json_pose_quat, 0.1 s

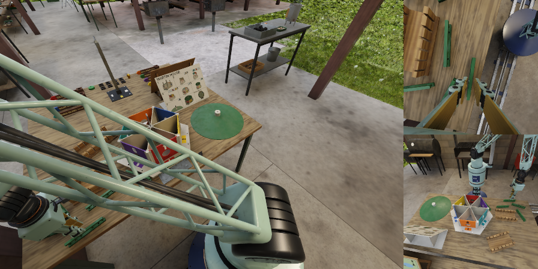R 482 499 83, 1 0 -100, -100 -10 -1, 23. Base. Camera 43 162 848, 53 -40 -74, -61 -80 0
{"arm": {"position": [0.482, 0.499, 0.083], "rotation": [0.002, -0.741, 0.671, -0.002], "gripper": 0.023}, "base": [0.000, 0.000, 0.000]}

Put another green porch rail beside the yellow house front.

{"arm": {"rotation": [0.003, -0.742, 0.671, -0.001]}}
